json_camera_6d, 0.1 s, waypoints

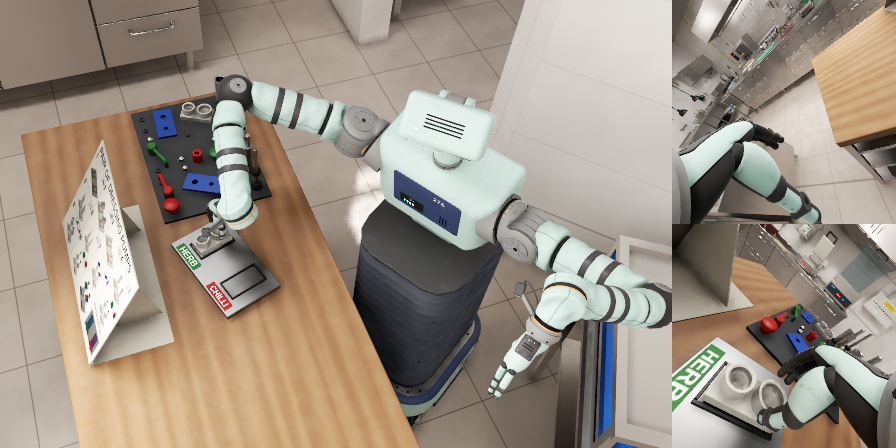R -296 6 1815, -13 61 78, -44 -74 51, 45, tips 13 9 105, 19 67 105, 3 66 105. L 329 287 1401, -6 59 81, 62 -61 49, 81, tips 13 10 103, 18 -89 104, 3 -90 105. Base. Camera 1544, 6 -59 -81
{"right": {"position": [-0.296, 0.006, 1.815], "rotation": [-0.891, 0.277, -0.359, -0.435, -0.743, 0.508], "gripper": 0.045, "thumb": [0.013, 0.009, 0.105], "index": [0.019, 0.067, 0.105], "middle": [0.003, 0.066, 0.105]}, "left": {"position": [0.329, 0.287, 1.401], "rotation": [-0.784, -0.528, 0.327, 0.618, -0.612, 0.493], "gripper": 0.081, "thumb": [0.013, 0.010, 0.103], "index": [0.018, -0.089, 0.104], "middle": [0.003, -0.090, 0.105]}, "base": [0.000, 0.000, 0.000]}

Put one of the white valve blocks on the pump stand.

{"right": {"position": [-0.324, -0.053, 1.819], "rotation": [-0.922, 0.229, -0.312, -0.369, -0.763, 0.530], "gripper": 0.067, "thumb": [0.013, -0.001, 0.105], "index": [0.018, 0.077, 0.105], "middle": [0.003, 0.078, 0.105]}, "left": {"position": [0.329, 0.286, 1.402], "rotation": [-0.784, -0.528, 0.327, 0.618, -0.611, 0.494], "gripper": 0.081, "thumb": [0.013, 0.010, 0.103], "index": [0.018, -0.089, 0.104], "middle": [0.003, -0.090, 0.105]}, "base": [0.000, 0.000, 0.000]}
